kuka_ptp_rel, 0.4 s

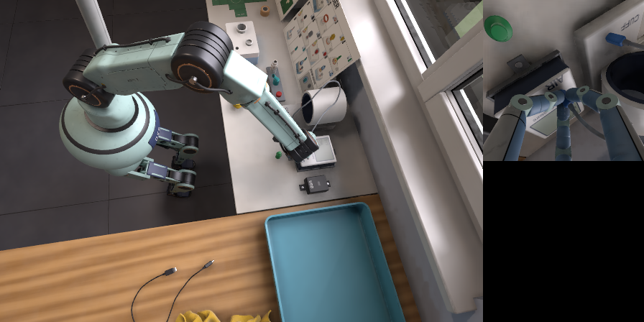R joints 15 45 82 51 42 -100, 609 -55 71, 31 41 -86, 61 61 51, 5, tips 0 -7 144, 11 6 145, -11 6 145. Torso joints 198. Base. Camera 352 -428 913, 2 33 -94, 100 2 3

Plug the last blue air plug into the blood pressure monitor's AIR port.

PTP_REL {A1 -0.01, A2 0.04, A3 -0.07, A4 -0.04, A5 0.01, A6 0.06}
GRIP(23.5)
SET_thumb({thumb_x 0.0, thumb_y -15.1, thumb_z 1.8})
SET_index({index_x 28.9, index_y 10.2, index_z 12.9})
SET_middle({middle_x -28.5, middle_y 10.6, middle_z 12.9})
